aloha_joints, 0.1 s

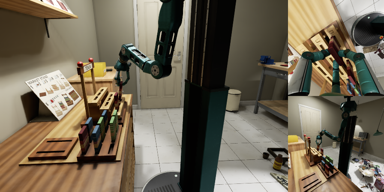R joints 60 4 114 -7 -73 -164, 280 -351 206, 12 -7 -99, -26 96 -10, 25, tips 0 -23 152, 13 8 151, -21 12 153. Torso joints 837. Base. Camera 418 712 472, -25 -91 -32, -96 28 -3
[1.047, 0.078, 1.987, -0.118, -1.272, -2.859, 0.17, 0.000, -0.023, 0.152, 0.013, 0.008, 0.151, -0.021, 0.012, 0.153, 0.837, 0.000, 0.000, 0.000]

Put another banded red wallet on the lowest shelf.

[1.046, 0.084, 1.986, -0.115, -1.285, -2.864, 0.07, 0.000, -0.019, 0.150, 0.003, 0.001, 0.146, -0.015, 0.008, 0.150, 0.837, 0.000, 0.000, 0.000]
